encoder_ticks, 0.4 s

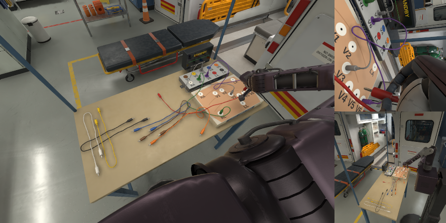R joints 19 104 -63 106 14 -41 66, 332 -591 1013, -11 -59 -80, 98 -19 1, 3, tips 15 26 91, 15 45 93, 5 37 53, -9 36 47, -18 35 43. Torso joints 787. Base. Head -28 57. Camera 111 -36 1495, 48 -25 -84, -47 -88 0
2260,3227,1335,3259,2205,1586,2796,3,15,26,91,15,45,93,5,37,53,-9,36,47,-18,35,43,787,0,0,2048,1729,2697

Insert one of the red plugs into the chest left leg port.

2222,3050,1243,3128,1907,1382,2888,0,16,42,82,20,26,78,5,37,53,-9,36,46,-18,35,43,787,0,0,2048,1730,2697
